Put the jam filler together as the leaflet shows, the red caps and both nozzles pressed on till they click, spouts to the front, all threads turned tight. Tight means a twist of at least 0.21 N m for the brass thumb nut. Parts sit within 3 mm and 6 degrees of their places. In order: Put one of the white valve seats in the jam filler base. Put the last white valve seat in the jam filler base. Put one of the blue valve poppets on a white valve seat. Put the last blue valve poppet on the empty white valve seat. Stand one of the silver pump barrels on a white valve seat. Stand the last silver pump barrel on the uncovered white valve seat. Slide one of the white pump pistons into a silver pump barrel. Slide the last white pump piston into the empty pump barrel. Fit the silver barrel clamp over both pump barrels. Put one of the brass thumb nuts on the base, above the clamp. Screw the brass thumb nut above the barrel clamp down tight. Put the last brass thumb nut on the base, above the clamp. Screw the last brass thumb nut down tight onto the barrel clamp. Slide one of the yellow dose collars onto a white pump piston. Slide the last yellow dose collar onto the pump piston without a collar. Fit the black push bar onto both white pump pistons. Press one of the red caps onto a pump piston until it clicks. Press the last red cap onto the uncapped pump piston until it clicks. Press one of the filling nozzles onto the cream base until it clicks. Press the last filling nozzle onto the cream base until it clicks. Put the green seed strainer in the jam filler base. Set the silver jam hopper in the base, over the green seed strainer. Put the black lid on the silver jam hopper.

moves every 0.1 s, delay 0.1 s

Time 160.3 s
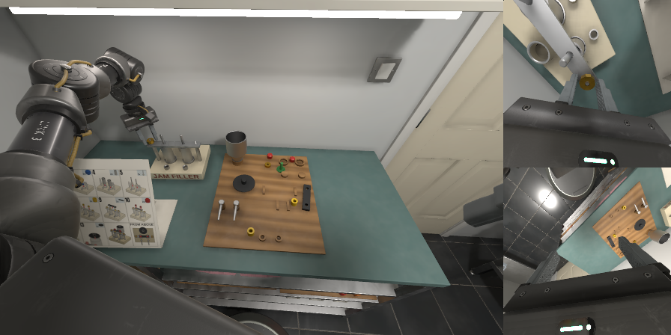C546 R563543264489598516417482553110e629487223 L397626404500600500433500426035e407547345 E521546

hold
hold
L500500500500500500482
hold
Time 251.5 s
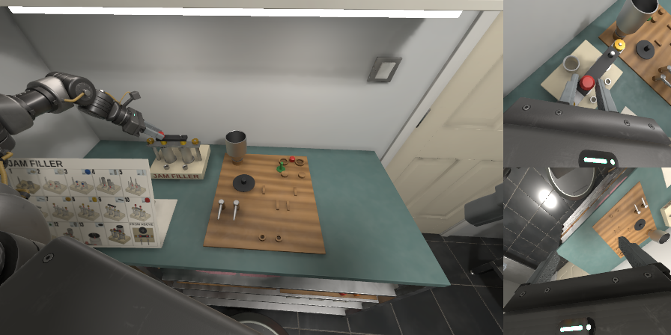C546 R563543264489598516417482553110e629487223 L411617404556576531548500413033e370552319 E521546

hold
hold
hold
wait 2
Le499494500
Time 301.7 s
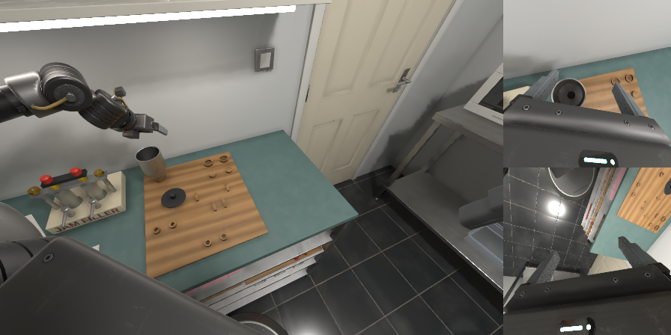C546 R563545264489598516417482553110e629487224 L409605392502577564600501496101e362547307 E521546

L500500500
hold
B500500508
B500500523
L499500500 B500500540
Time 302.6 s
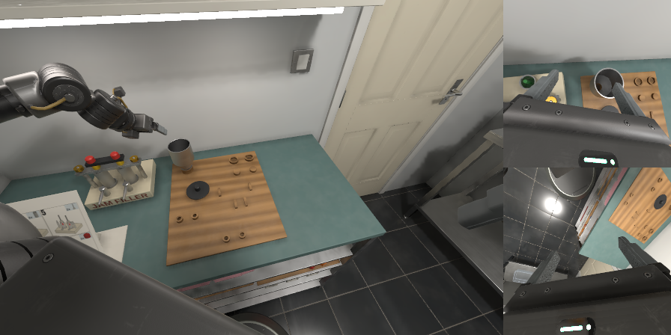C546 R563545264489598516417482553110e629487221 L409605392502577564600500496101e364547310 E521546

B500500570
B500500562
B500500554
L501500500 B500500539
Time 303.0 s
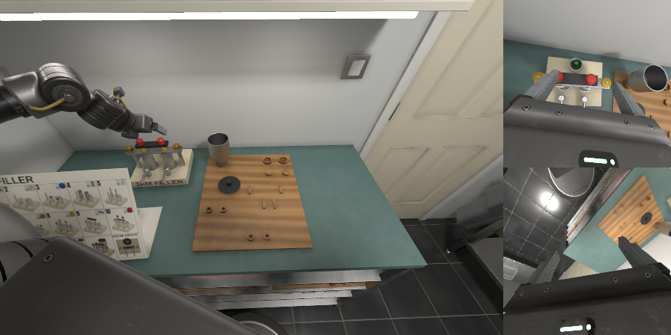C546 R563545264489598516417482553110e629487222 L409605392503577564600500496101e363547309 E521546

L502500500 B500500523
R502500499 L503500500
L504499501
hold
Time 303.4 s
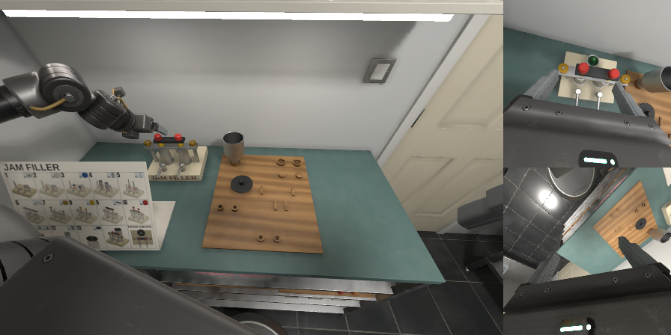C546 R563545264489598516417482553110e629487224 L409605392503577564600500496101e362547307 E521546

hold
hold
hold
hold
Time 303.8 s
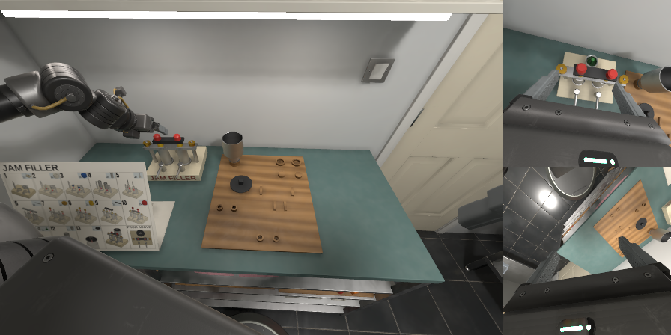C546 R563545264489598516417482553110e629487224 L409605392503577564600500496101e362547307 E521546

hold
L510497502
L520495506
L534498510
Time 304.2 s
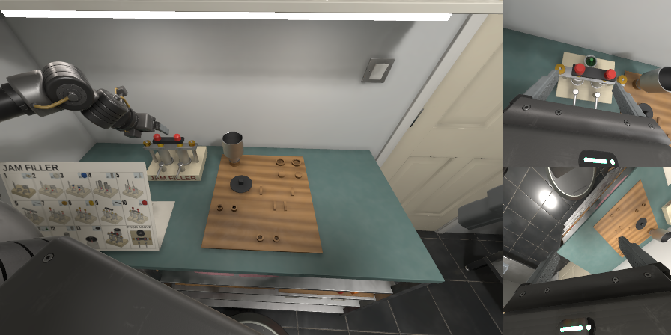C546 R563545264489598516417482553110e629487224 L412604393503577564600500496101e363546308 E521546

L545503512
L552507513
L555508514e544482540
L555509514e547484538
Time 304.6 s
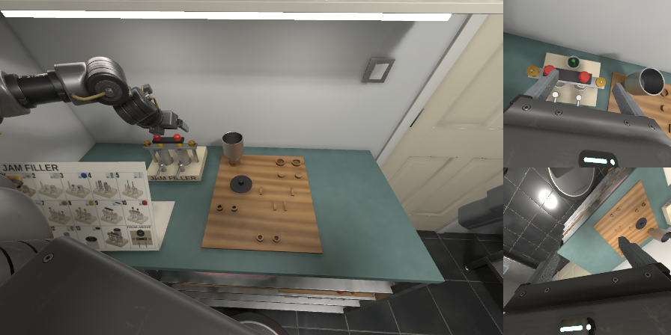C546 R563545264490598516417482553110e629487224 L430606398502577564600500496101e374539321 E521546

L554510513
L554510513
L554511514
L554512514
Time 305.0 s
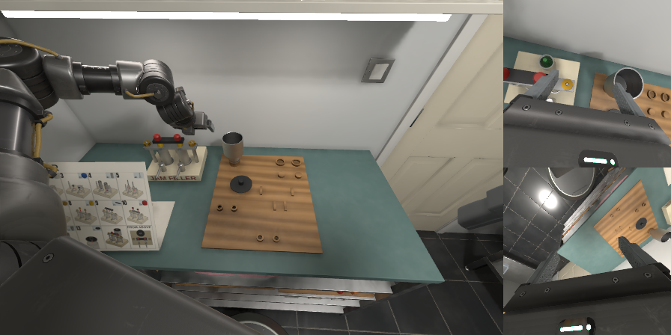C546 R563545264490598516417482553110e629487224 L452610404502577564600500496101e394535337 E521546

L553513513e555502523
L549513512
L542513510
L532512508
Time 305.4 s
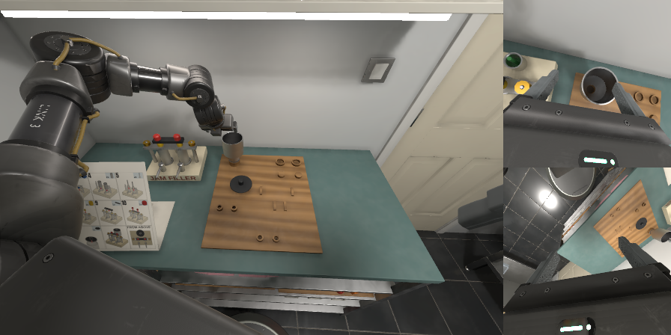C546 R563545264489598516417482553110e629487224 L473616409502577564600500496101e416536346 E521546

L519511505
L509507502
hold
hold
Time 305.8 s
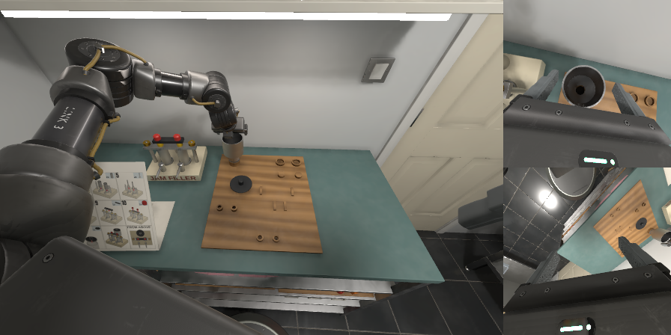C546 R563545264489598516417482553110e629487224 L481620411502577564600500496101e426539349 E521546

hold
L500500500
L500504499
L499510498
L498516498
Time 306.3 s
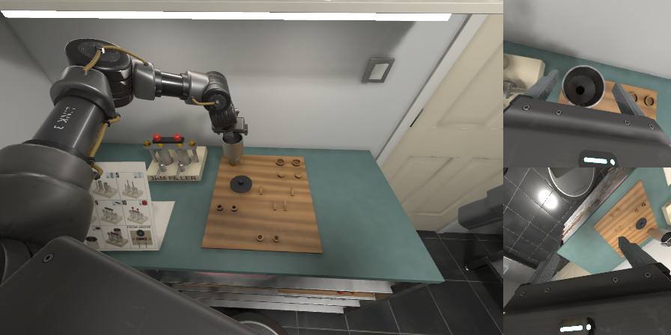C546 R563545264489598516417482553110e629487224 L481620411502577564600500496101e426539349 E521546

L499519499
L499519500
L500516500
L500509500
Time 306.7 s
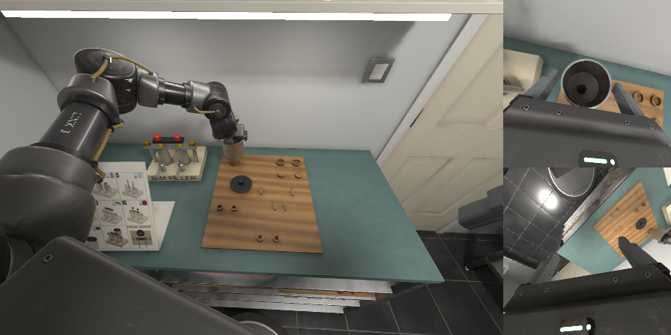C546 R563545264489598516417482553110e629487224 L480628411502577564600500496101e427545350 E521546

L500504499
hold
hold
L500500500500500500479
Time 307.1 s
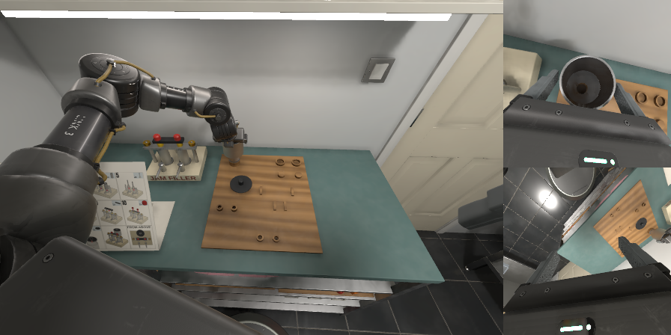C546 R563545264489598516417482553110e629487224 L480630411502577564600500496101e427546350 E521546

hold
hold
hold
hold
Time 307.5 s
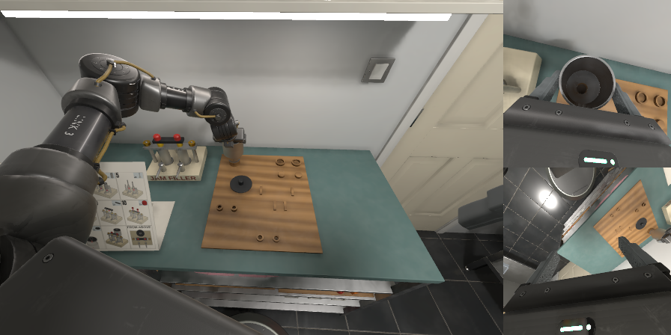C546 R563545264489598516417482553110e629487224 L480630411502577564600500496090e427546350 E521546

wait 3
L500490500
L499479500e499484498
L496468501
L490464502501501500500
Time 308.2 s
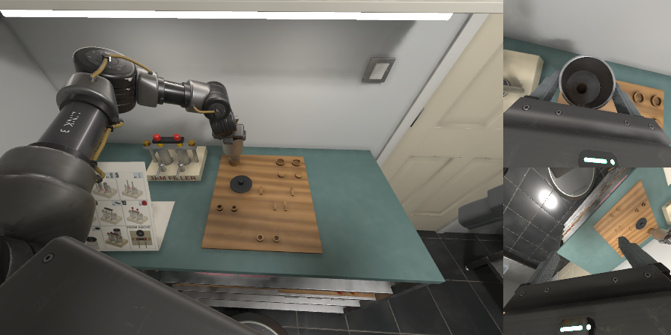C546 R563545264489598516417482553110e629487224 L480625411503577564600500496090e426543349 E521546

L475468507501503500500
L460478513500504500500
L451485519500505500500
L449485523500505500500e457497484
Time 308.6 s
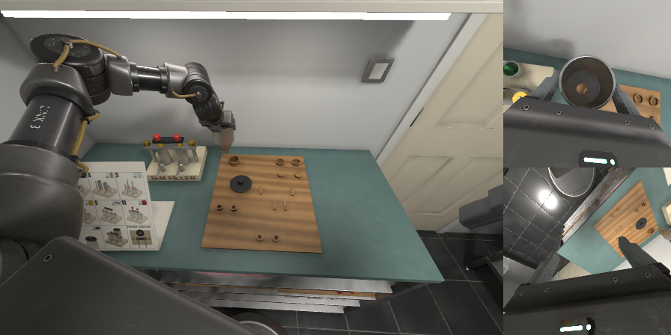C546 R563544264489598516417482553110e629487224 L468614415505577564600500492090e415536347 E521546

L449485523500505500500e462497484
L451483521501505500500e466498484
L451484517501505500500
L449483513501505500500
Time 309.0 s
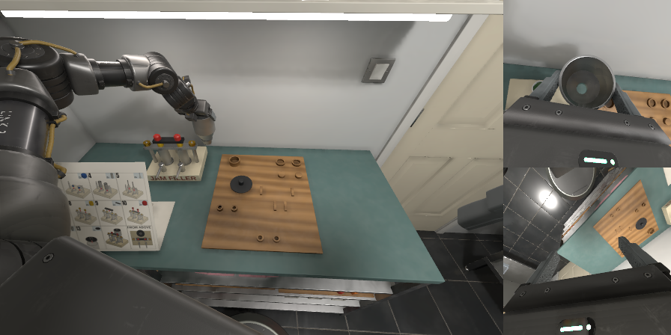C546 R563545264489598516417482553110e629487224 L447608424510577563599500484090e400536340 E521546

L447484506500505500500
L447486500500504500500
L452493493500504500500
L461501489501503500500
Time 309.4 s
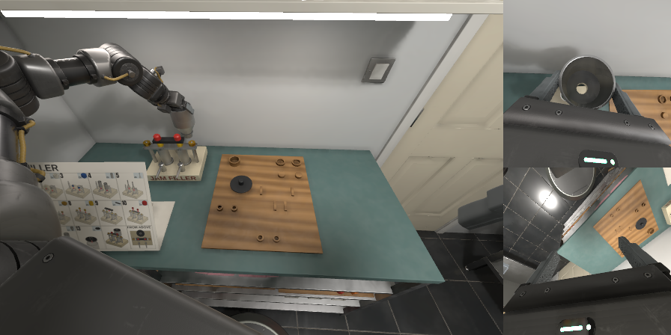C546 R563545264489598516417482553110e630487224 L426603426514577562597500477090e387537331 E521546

L476510490501502500500
L488514494
L496511497
hold
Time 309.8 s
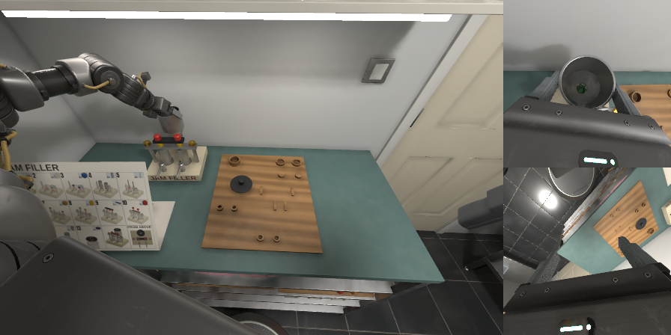C546 R563545264489598516417482553110e630487224 L417607423516577562597500475090e378541326 E521546

hold
L501498499500500500500
hold
L500500499
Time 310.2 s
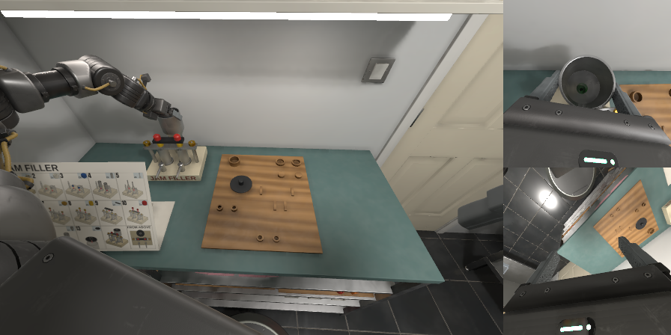C546 R563545264489598516417482553110e629487224 L417608422516577562597500475090e378541325 E521546

L500503499500501500500
L501507499
L500511499
L500515499
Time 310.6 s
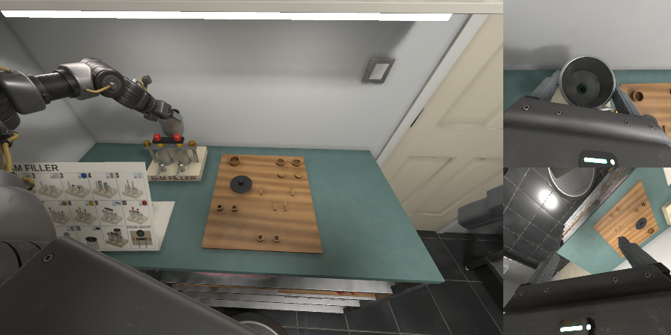C546 R563545264489598516417482553110e629487224 L417610422517577562597500474090e378542325 E521546

L500518499
L500518499
L500516499
L500510499
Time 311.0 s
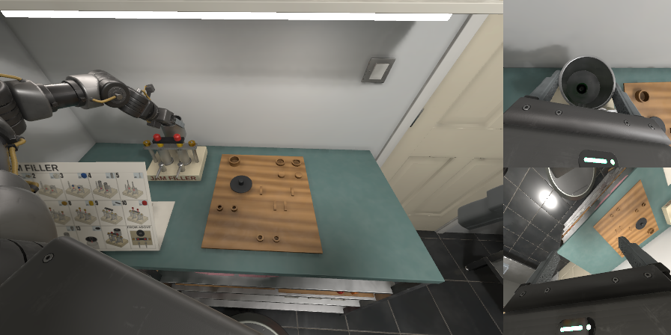C546 R563545264489598516417482553110e629487224 L417618422517577562597500474090e378545326 E521546

hold
hold
L500500499
hold
L500500500500500500510
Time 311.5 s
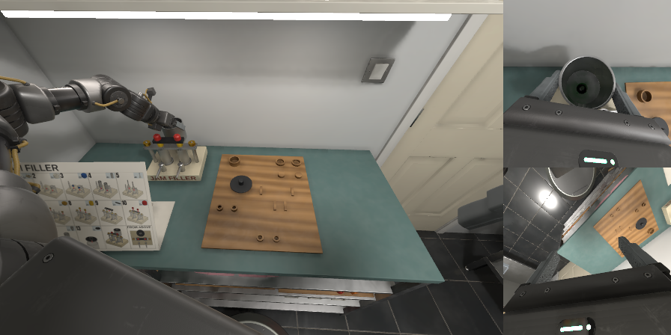C546 R563545264489598516417482553110e629487224 L417619422517577562597500474090e378546327 E521546

L500500500500500500507
hold
hold
L500499499
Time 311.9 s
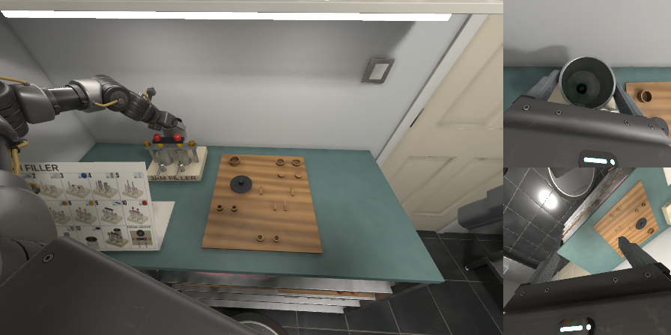C546 R563545264489598516417482553110e629487224 L417619422517577562597500474097e378546327 E521546

L500490499
L502479499
L507469496
L515466491
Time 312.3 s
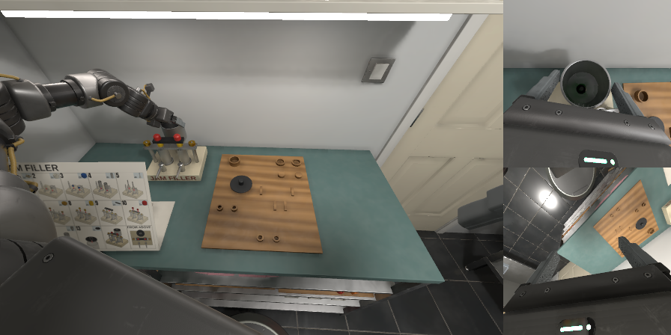C546 R563545264489598516417482553110e629487224 L417614422517577562597500474097e378545326 E521546

L528473483
L540485475
L547498471500501500500
L549507470499501500460
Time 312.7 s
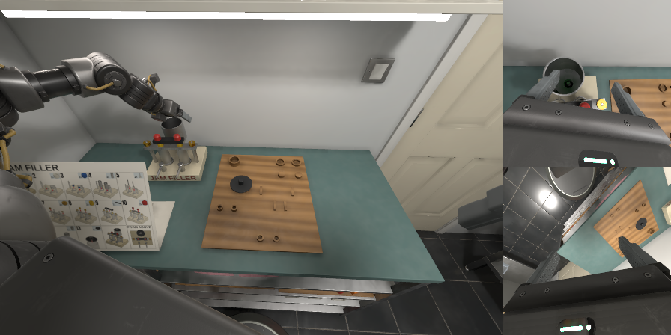C546 R563545264489598516417482553110e629487224 L430605414517577562597500474097e378541325 E521546

L548514470499501500460e516496513
L548517470500501500460e519497515
L547521470500501500460e524498518
L547522470499501500463e528500520
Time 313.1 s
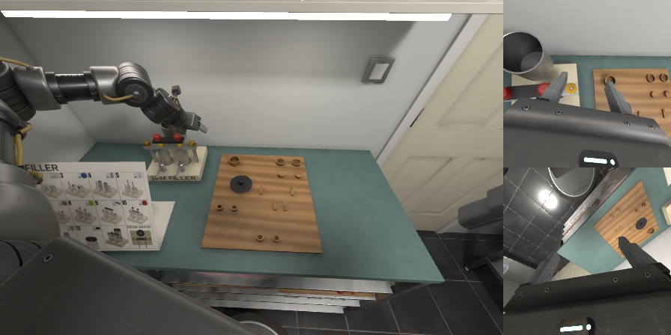C546 R563545264489598516417482553110e629487224 L450610402517577562596500473063e384539330 E521546

L546524471e533502522
L546526471500501500500e538504523
L544528472500501500500e542507523
L543530473e546509522
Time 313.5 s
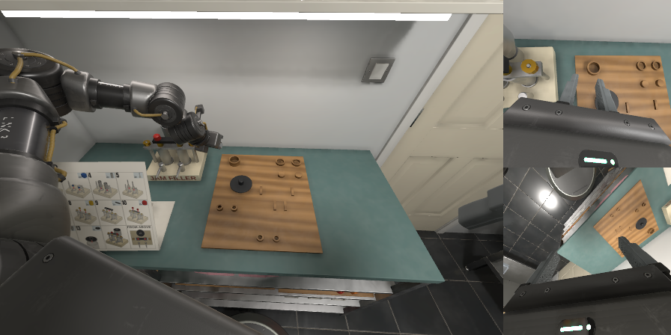C546 R563545264489598516417482553110e629487224 L470622389518577561596500471033e402541342 E521546

L541534474500501500500
L537537476
L530541480500501500500
L522540486
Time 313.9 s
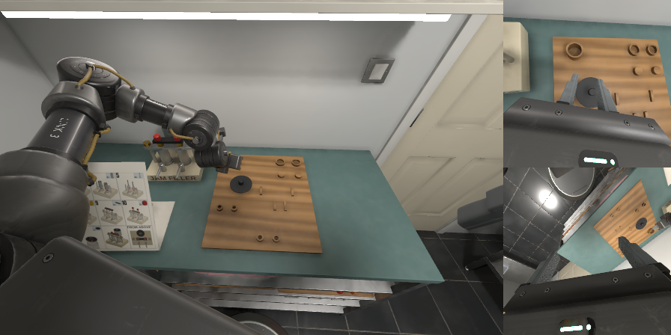C546 R563545264489598516417482553110e629487224 L484635380518577561596501471033e417547348 E521546

L512534491
L505524495
L502513498
hold
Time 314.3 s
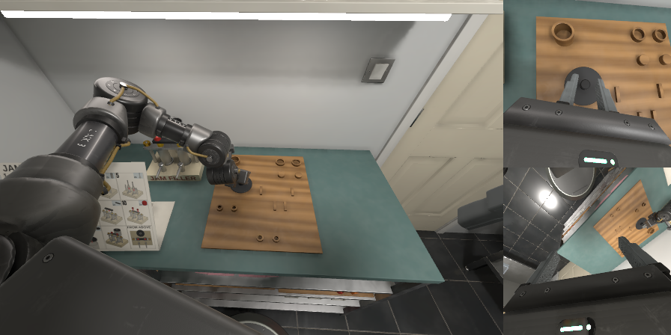C546 R563545264489598516417482553110e629487224 L489648377519577561595501470033e425557350 E521546

L500500500
hold
hold
L500509501e501503501
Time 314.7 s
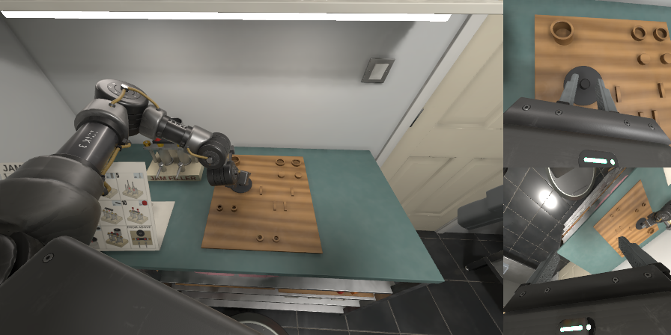C546 R563545264489598516417482553110e629487224 L489648377519577561595500470033e425558350 E521546

L500518502e500511500
L500521502e499515500
L500519501e499514500
L500510500e500506501
